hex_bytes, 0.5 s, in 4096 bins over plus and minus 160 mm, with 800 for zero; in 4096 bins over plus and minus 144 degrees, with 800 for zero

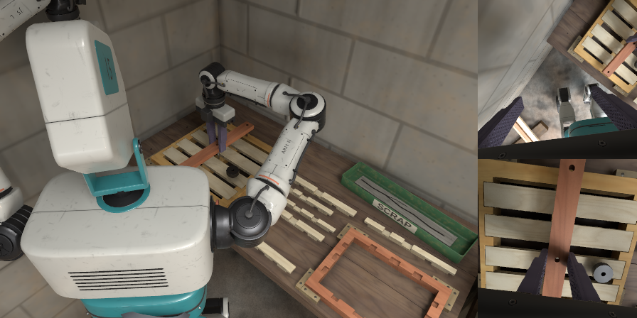R -77 771 881, 0 100 0, 72 0 -70, 36. L -392 493 790, 0 100 0, 100 0 4, 128. Base. Camera 858, -1 69 73, 100 1 0

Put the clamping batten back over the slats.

8197FE82C7FE7FC7F0FF7800800800800800800000800800800
